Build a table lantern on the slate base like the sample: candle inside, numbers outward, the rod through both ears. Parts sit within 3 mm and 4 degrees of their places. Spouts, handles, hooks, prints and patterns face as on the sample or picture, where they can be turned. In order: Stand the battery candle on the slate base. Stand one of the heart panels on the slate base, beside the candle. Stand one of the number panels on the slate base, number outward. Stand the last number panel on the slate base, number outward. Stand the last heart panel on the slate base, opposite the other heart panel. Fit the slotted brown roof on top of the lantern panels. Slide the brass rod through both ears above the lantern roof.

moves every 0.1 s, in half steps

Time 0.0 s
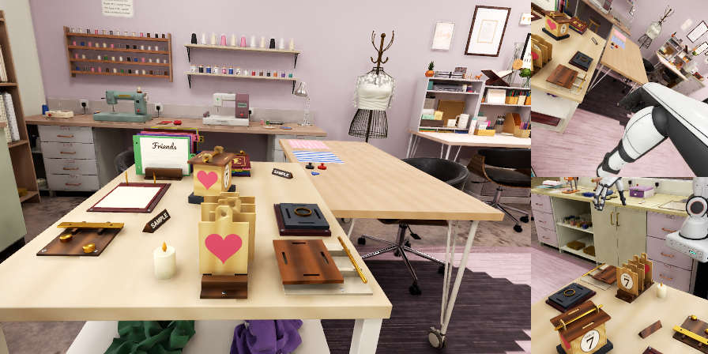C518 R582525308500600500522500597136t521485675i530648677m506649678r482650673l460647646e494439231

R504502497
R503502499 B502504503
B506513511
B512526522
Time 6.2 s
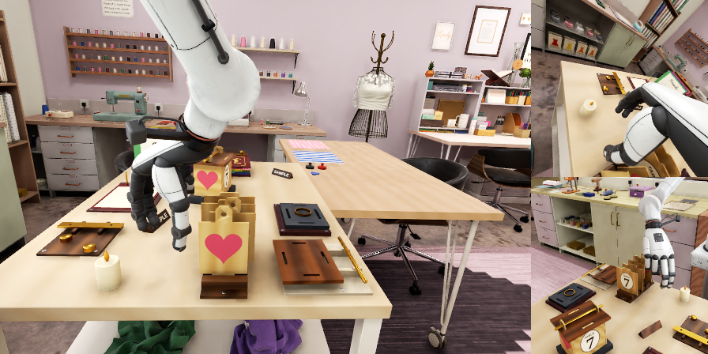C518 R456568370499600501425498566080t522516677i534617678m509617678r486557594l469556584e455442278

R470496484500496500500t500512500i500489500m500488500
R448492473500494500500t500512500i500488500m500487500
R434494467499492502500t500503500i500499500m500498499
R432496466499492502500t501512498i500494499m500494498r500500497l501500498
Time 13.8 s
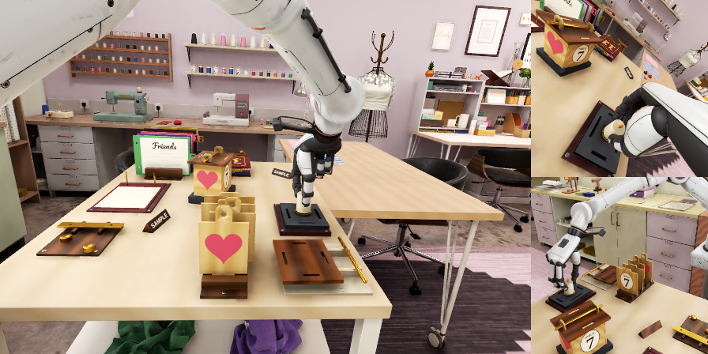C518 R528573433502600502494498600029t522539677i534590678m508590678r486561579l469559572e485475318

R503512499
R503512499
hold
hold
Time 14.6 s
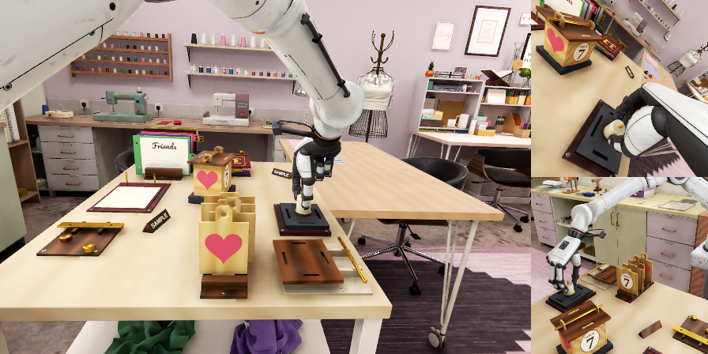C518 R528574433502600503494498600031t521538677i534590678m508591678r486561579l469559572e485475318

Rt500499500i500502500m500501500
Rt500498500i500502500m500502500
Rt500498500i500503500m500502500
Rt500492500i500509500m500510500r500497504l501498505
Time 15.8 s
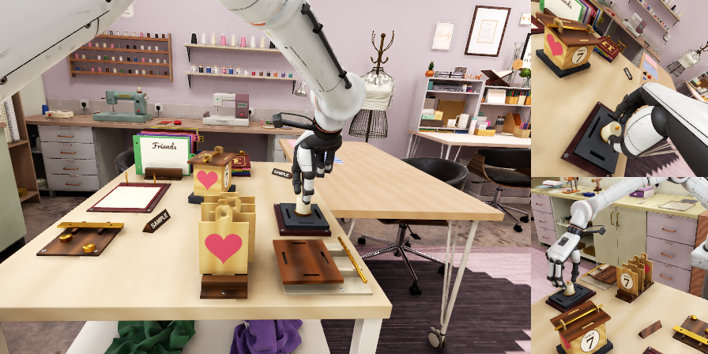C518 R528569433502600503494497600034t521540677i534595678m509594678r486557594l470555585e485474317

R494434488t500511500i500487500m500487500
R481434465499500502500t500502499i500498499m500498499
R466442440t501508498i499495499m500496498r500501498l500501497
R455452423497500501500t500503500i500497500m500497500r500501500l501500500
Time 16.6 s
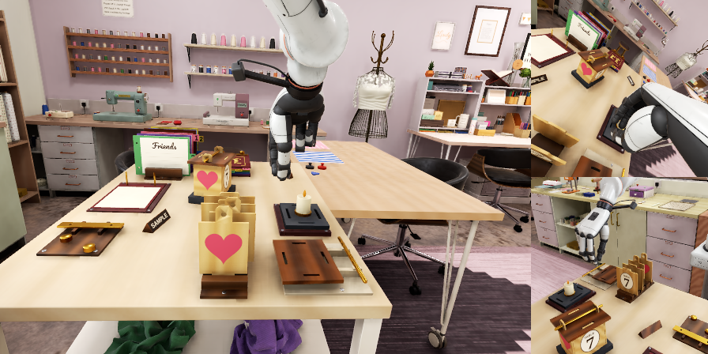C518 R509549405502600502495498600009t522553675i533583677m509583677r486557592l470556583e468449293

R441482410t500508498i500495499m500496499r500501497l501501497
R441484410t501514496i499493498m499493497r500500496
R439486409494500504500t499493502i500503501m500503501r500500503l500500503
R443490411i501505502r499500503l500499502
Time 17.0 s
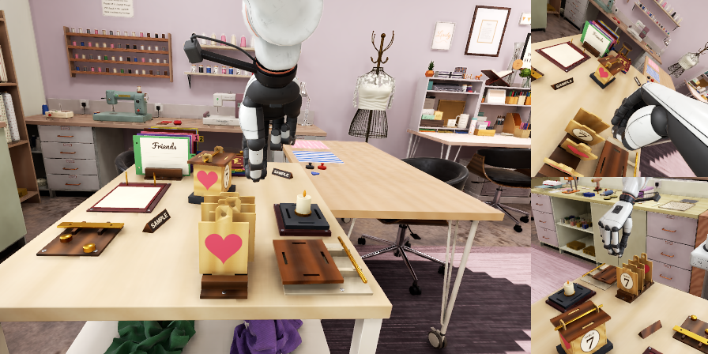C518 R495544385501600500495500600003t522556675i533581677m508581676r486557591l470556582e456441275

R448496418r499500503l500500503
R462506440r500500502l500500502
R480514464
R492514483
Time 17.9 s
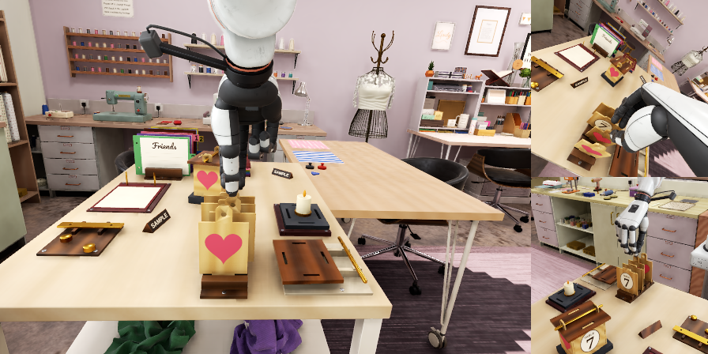C518 R487545374499600498495502600012t521550676i534583678m509584677r486557594l469556585e448439263

R504514497497500501500
R504528497
R505540498497500501500
R503544499
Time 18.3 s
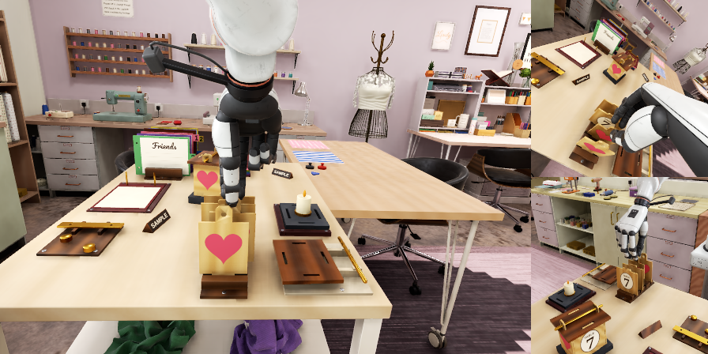C518 R487551373499600496495504600012t521550676i534583678m509584677r486557594l469556585e449439266

R503532499
hold
hold
Rt500503500i500498500m500498500
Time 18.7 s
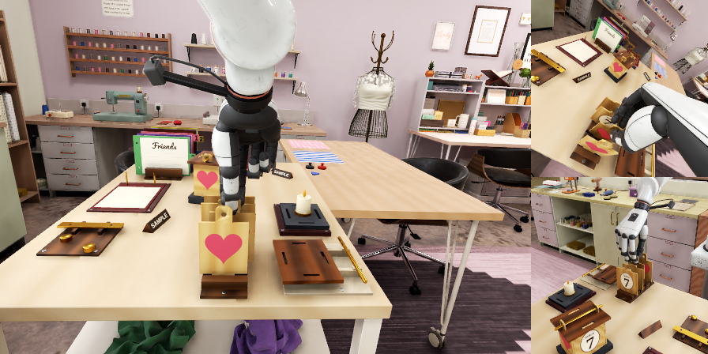C518 R487554373499600496495504600012t521550676i534583678m509584677r486557594l469556585e450440267

Rt500505500i500495500m500496500
hold
Rt500504500i500495500m500496500
Rt500504500i500495500m500496500
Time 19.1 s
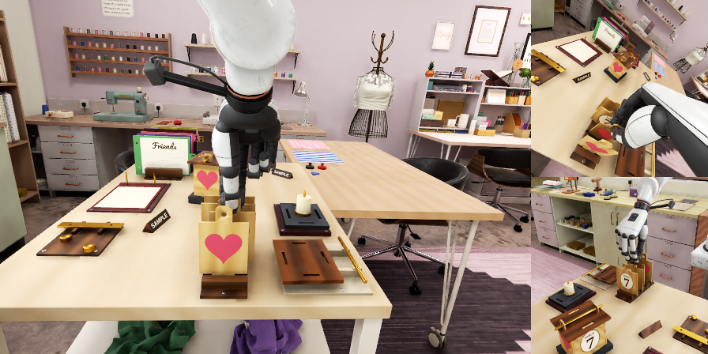C518 R487554373499600496495503600002t521555677i534578678m509579678r486557594l469556585e450440267

Rt500504500i500495500m500496500
Rt500503499i499498499m500499500
Rt501510496i498496498m500497498r500500497l501500497
Rt502517494i498493497m500494497r500500496
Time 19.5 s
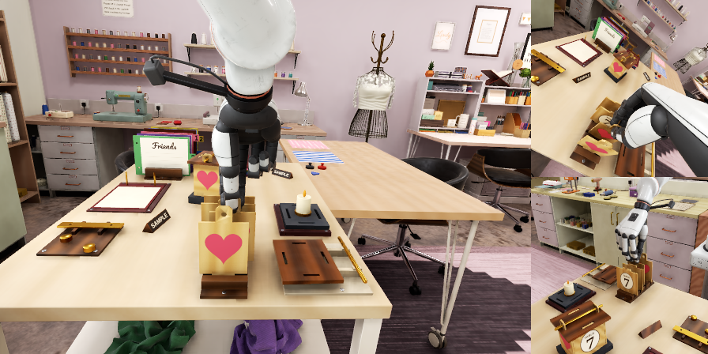C518 R487554373499600496495503600000t521556676i533576678m509577678r486557592l470556583e450440267

Rt502518493i498491496m499493496r500500496l501501496
R503500499t502518494i498490496m499492496r500500496l501501496
R503492499r500500496
R503482499m500493497r500500496l501501497
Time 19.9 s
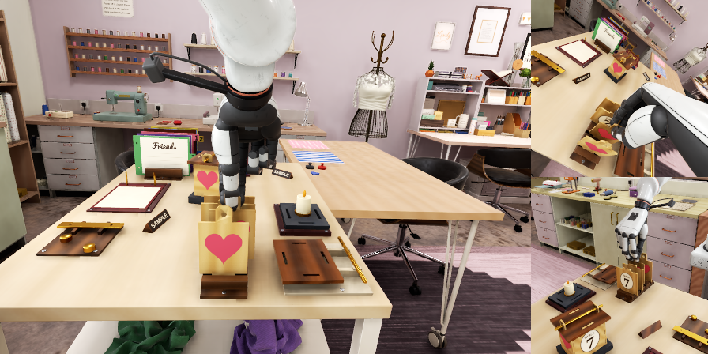C518 R487552373499600497495503600000t521557676i534576678m509577677r486557587l470557579e450439267

R503472499r500501496l500501497
R505468498
R505480498r499501496l500501497
R503496499
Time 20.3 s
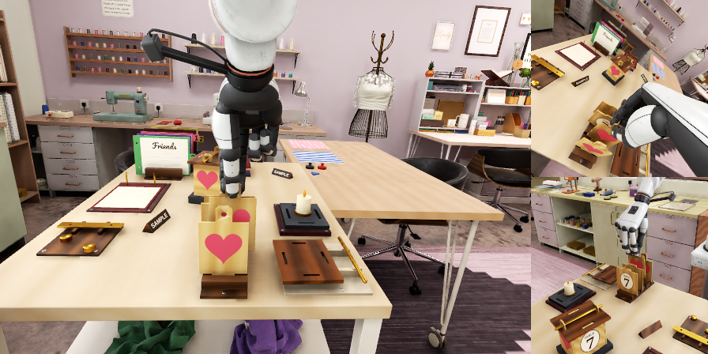C518 R487547373499600497495503600000t521558676i534576678m509577677r486558582l470559575e449439264

Rr499501497l500501497
hold
R504498500r500502498
R512482503502500501500
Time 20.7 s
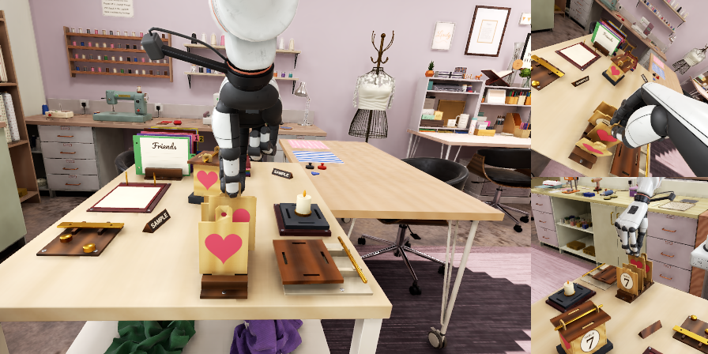C518 R487546373499600497495503600000t521558676i534576678m509577677r486560580l469559573e449439264

R524464509
R542446518504502502500
R560434528504502500500
R571430538504500500500
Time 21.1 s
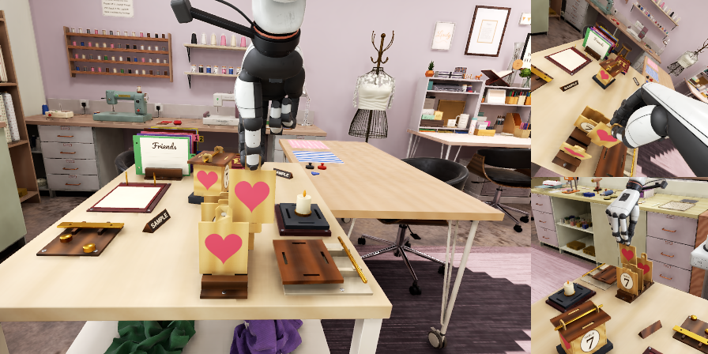C518 R497533379499600500495500600000t521558676i534576678m509577677r486560580l469559572e450439266

R572438545504500502500
R571448560504500500500
R562460574504500500500
R554474587504500500500
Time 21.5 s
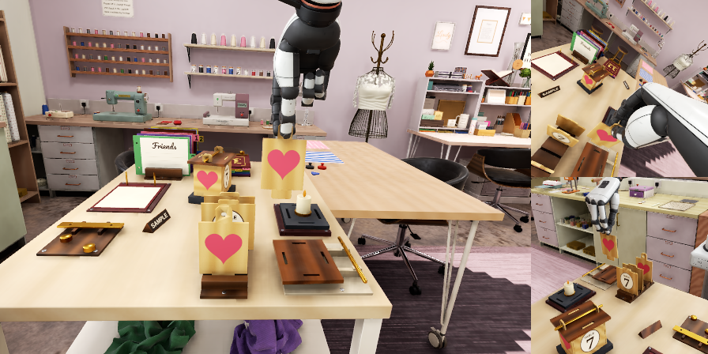C518 R511522393498600502495497600000t521558676i534576678m509577677r486560580l469559572e460442277

R548486596504500500500
R541496601504502500500
R537502604505502498500
R531510603507500499500
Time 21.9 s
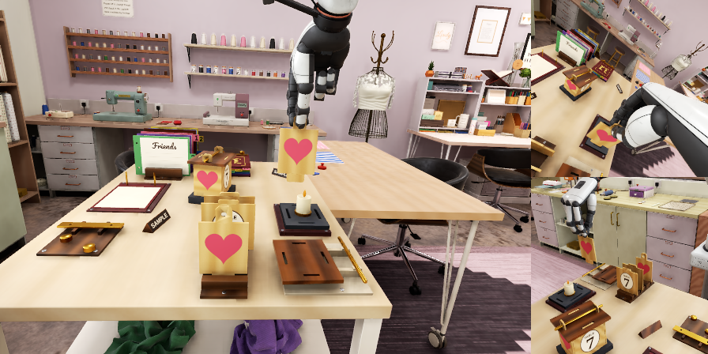C518 R520521415498600504495496600000t521558676i534576678m509577677r486560580l469559572e471451294

R528516604507500499500
R526530603507500499500
R527540597
R524554584507502499500
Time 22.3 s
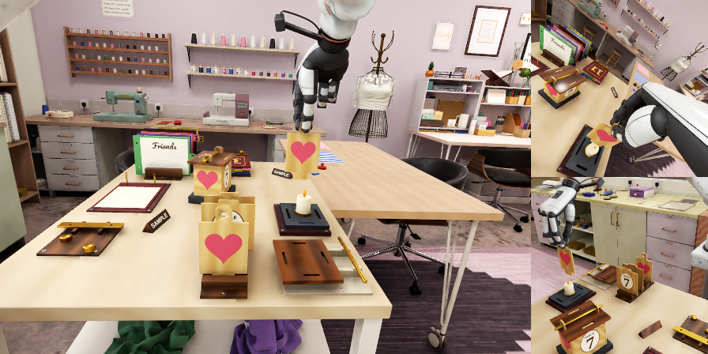C518 R525528436497600506495494600000t521558676i534576678m509577677r486560580l469559572e481466312

R520566569
R515578552507500499500
R512580536
R507568519
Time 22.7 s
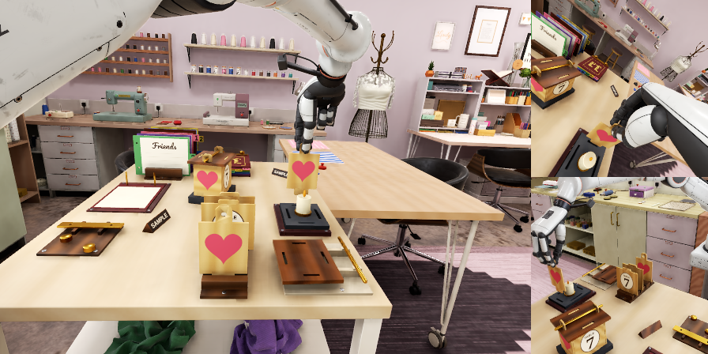C518 R528544446497600508495492600000t521558676i534576678m509577677r486560580l469559572e485478320

R505552509504500500500
R503528504
Rt503516494m499492496r499501499
hold
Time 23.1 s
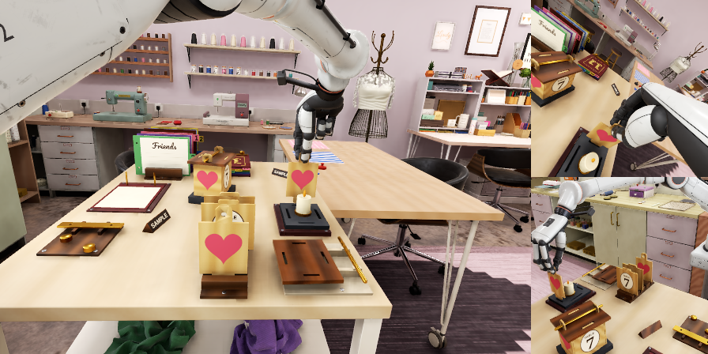C518 R528549446498600510495490599000t521558676i534576678m509577677r486560579l469559572e485479321

R503502499
hold
hold
R502506501
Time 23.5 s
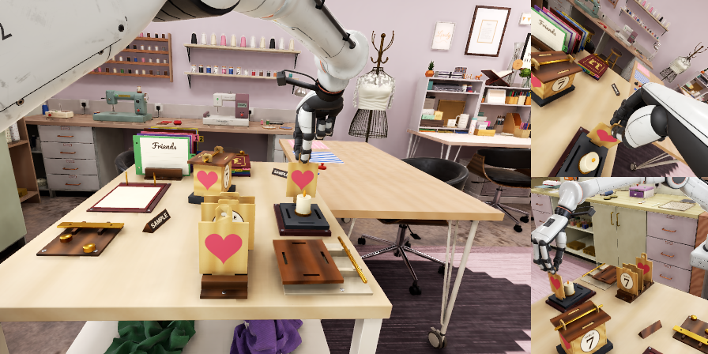C518 R528549446498600510495490599000t521558676i534576678m509577677r485560579l469559572e485479321

R501512503
R501518503
R502518501
R503520499
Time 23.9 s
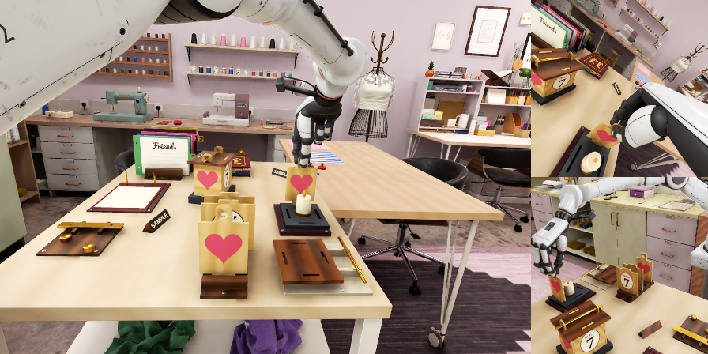C518 R527552447498600510495490599000t521558676i534576678m509577677r485560579l469559572e485479321

R504522500
R504522500
R504516500
hold
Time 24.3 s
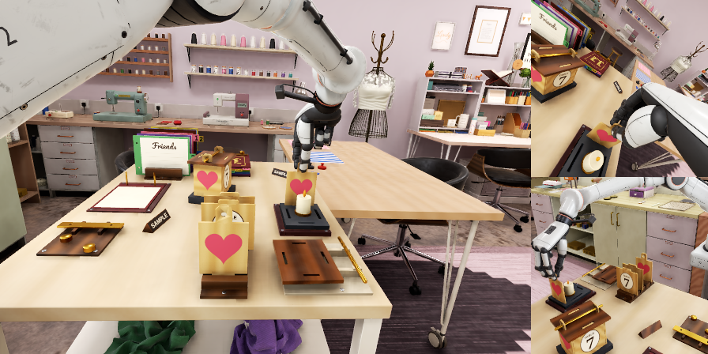C518 R528556447498599510495490599000t521558676i534576678m509577677r485560579l469559572e485480322

hold
R502504501t502508497i499495498m500496498
R502502501t500500501i500499500m500499500l500500501
Rt500499500i500501500m500501500l500500501
Rt500499500i500502500m500502500l501500500
Rt500499499i500502500m500503500l501500500
Rt500498500i500503500m500503500
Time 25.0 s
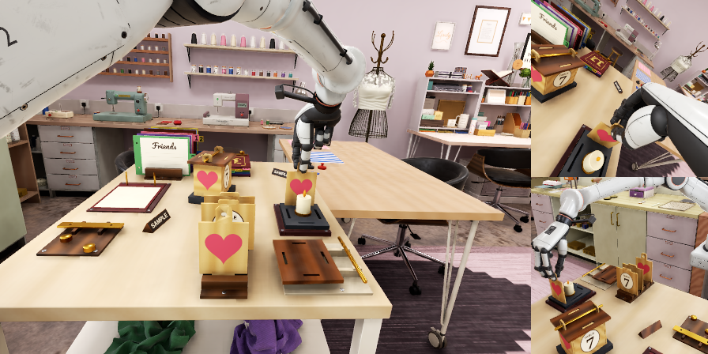C518 R527556447498600510495490599003t521555676i534579678m509579677r485561579l469559573e485480322

R504500500t501495500i500505500m500504500r500498505l501498503
Rl500499505
Rr500498510l501498507
Rl501499503
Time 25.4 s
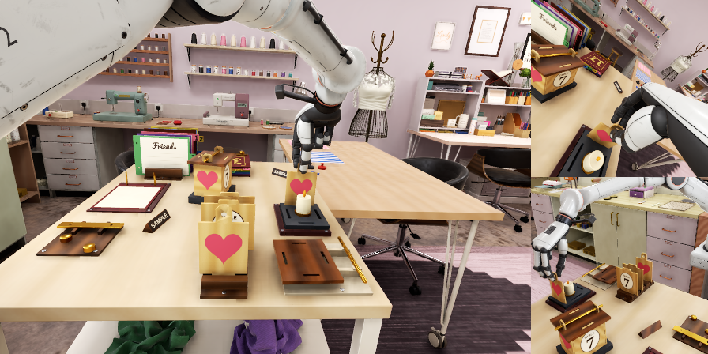C518 R528556447498600510495490599012t522550676i534584678m509583677r485558588l469557579e485480322

R503498499r500499506l501500502
R503480499l500500502
R503462499t500499501r500500503
R497454488l500500502
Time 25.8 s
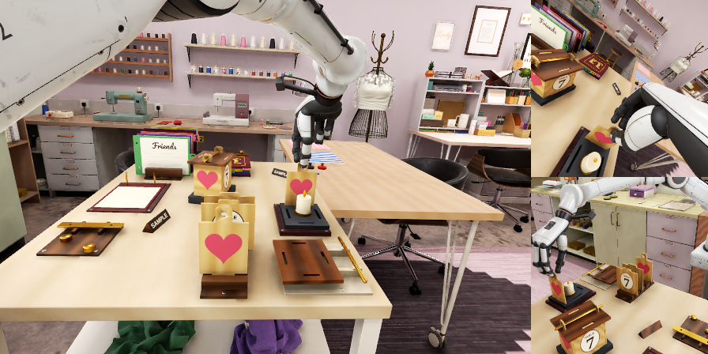C518 R527550446498599510495490599013t521550677i534584678m509583677r486557593l469557581e485479321

R485464471l501500502
R470478446500498500500r500500501
R456488424l501499501
R449498412498498499500l501499501
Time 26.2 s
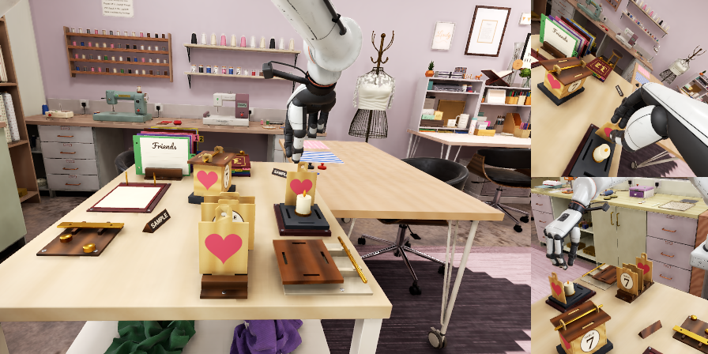C518 R519545433498599511495489599013t521549677i534584678m509583677r486557594l469556583e479465311

R445506405l501499501
R443510405497496501500l501499501
R443510405
R444510407495496502500
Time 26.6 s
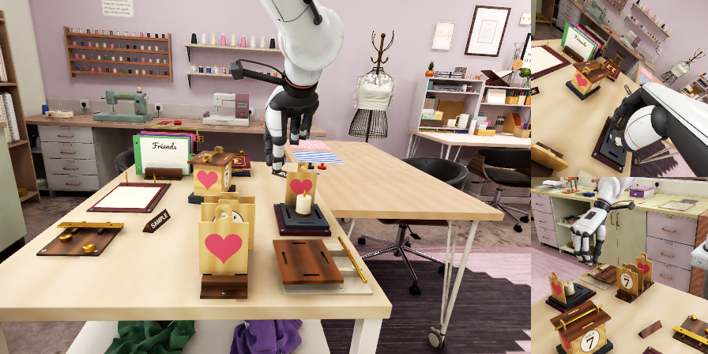C518 R506547413499599511493489599013t521549677i534584678m509583677r486557594l470555584e468450295

R442510408
R444512414
R451518421497498501500
R466522442496496500500
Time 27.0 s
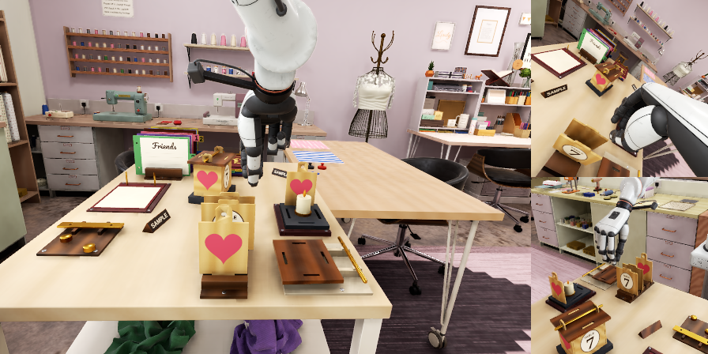C518 R494549396500599510492490599013t521549677i534584678m509583677r486557594l470555584e459443280

R482522467
R495518487
hold
hold
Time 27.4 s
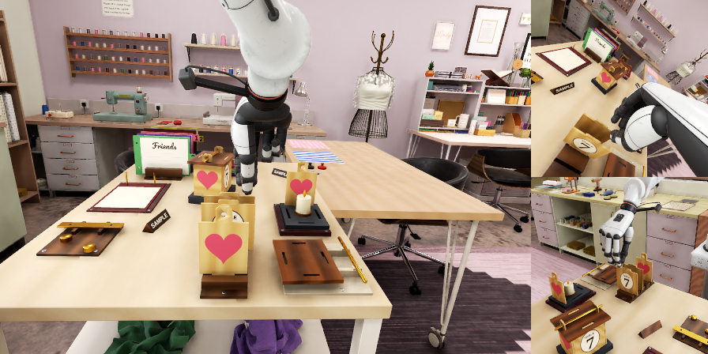C518 R493551393499600508491492599013t521549677i534584678m509583677r486557594l470555584e457442278

R503502499
hold
R503504499
R503512499
R503522499499500502500
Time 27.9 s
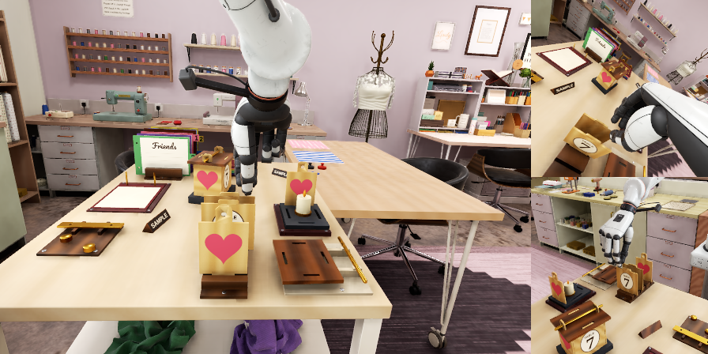C518 R493552393499600508491492599013t521549677i534584678m509583677r486557594l470555584e458442279

R503538499
R503546499
R504532497
hold
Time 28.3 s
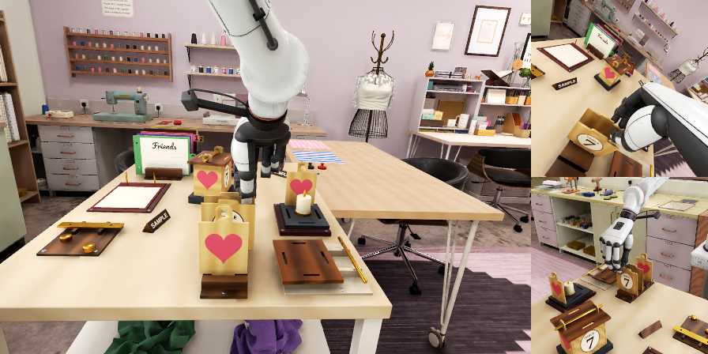C518 R493559393498600507491492599013t521549677i534584678m509583677r486557594l470555584e460443282

hold
R503502499
Rt500504500i500497500m500498501
Rt500507500i500494500m500496501
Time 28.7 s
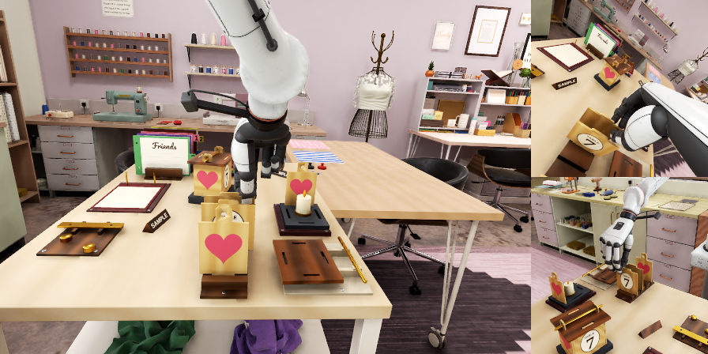C518 R493559393498600508491492599009t522551677i534582678m509582678r486557594l470555584e460443282

Rm500495500
Rt500506500i500494500m500494500
R503500499t500503500i499494500m500494500
R503492499t500505498i499497499m500498499
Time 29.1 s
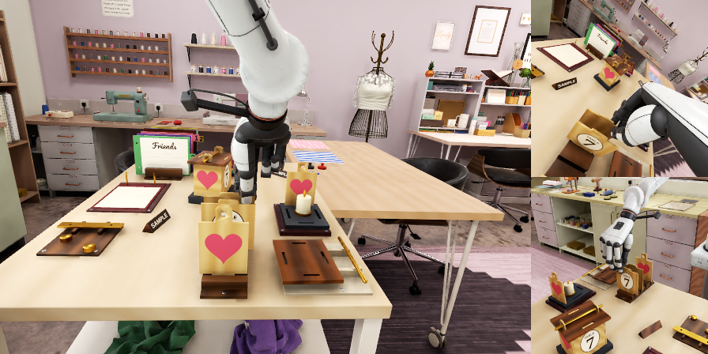C518 R493559393498600508491492599001t521554678i534576679m509577679r486557594l470555584e460443282

R503484499t501513495i498496497m499497497r500500497l500501498
R503472499t502520492i498493496m499494495r500500496l501500496
R503466499t502520493i498491497m499492496r500500496l501501496
R503478499i498490496r500500496l501501496
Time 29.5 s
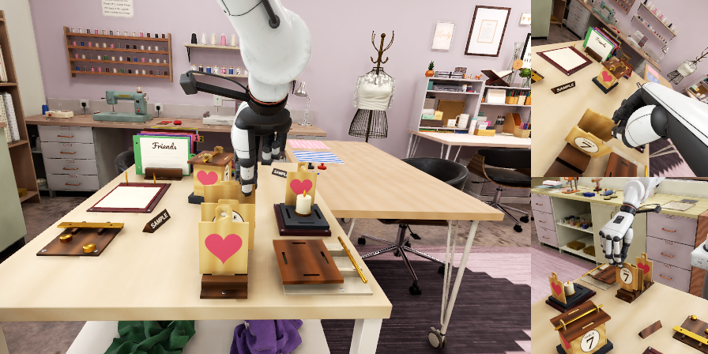C518 R493552393499600508491492599000t521557676i534577678m509578678r486557590l470556580e458442279

Rr500500496l501501497
R503502499r500501496l500501497
Ri498491497r500501496l500501497
R504500500500502500500
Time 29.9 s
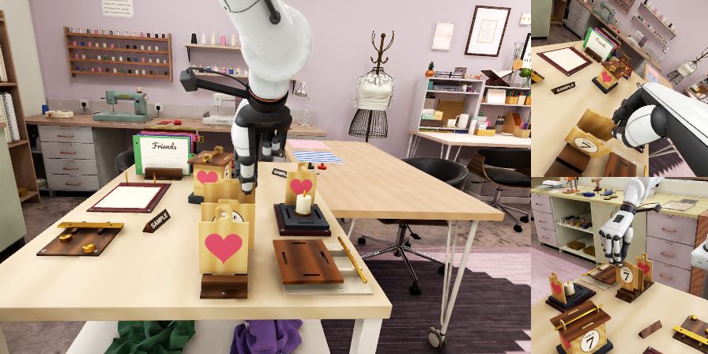C518 R493552393498600508491492599000t521557676i534577678m509578678r486558585l470558576e458442279

R511496501502508501500r500501496l500501497
R519490502502514501500
R530490503500524500500r500501497l500501498
R539492505499532502500
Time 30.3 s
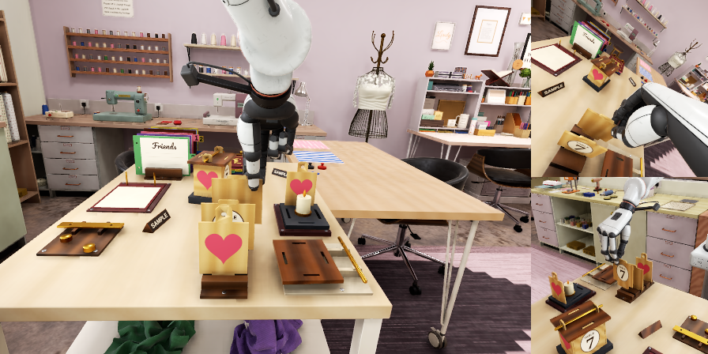C518 R497550393499600508505492600000t521557676i534577678m509578678r486559581l469559573e457442278

R543494507499534502500r499502498l500501499
R546496506498536499500
R544498505499536497500
R544500505501536498500
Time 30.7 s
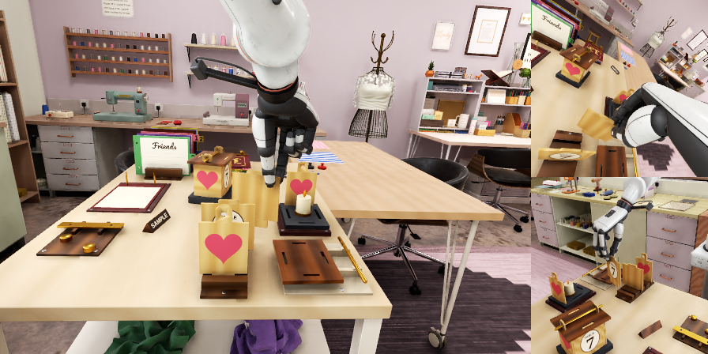C518 R506549395500600508532493595000t521557676i534577678m509578678r485560580l469560572e457442278

R544500505501534498500
R541500506501532498500
R541498506500532500500
R542500504498532499500
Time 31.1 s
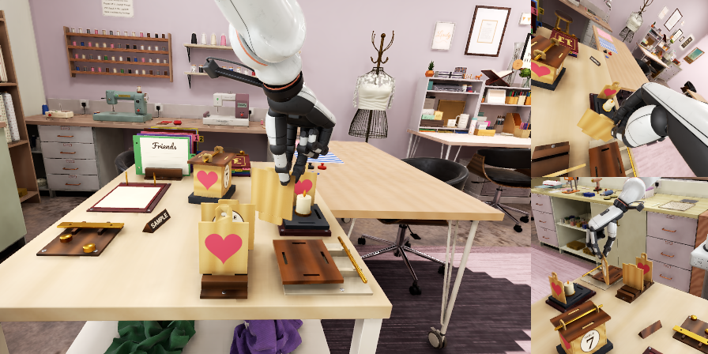C518 R514548397501600508554493584000t521557676i534577678m509578678r485560580l469560572e458443280

R544500505499534497500
R546498506499536497500
R548498507500536500500
R548498507500536500500
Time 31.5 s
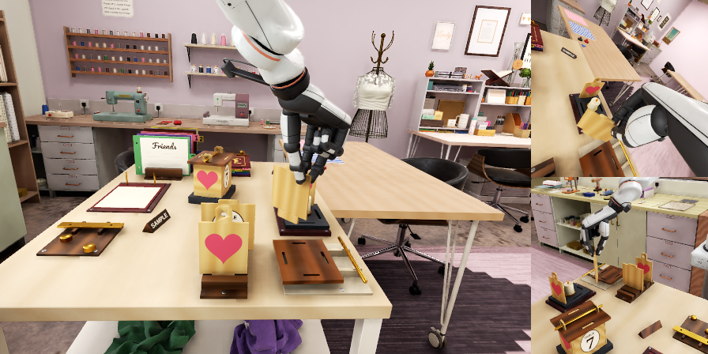C518 R523548398503600507574493567000t521557676i534577678m509578678r485560580l469560572e459444285

R547498509498538499500
R545498512499538497500
R544500514499538497500
R544502514499536497500
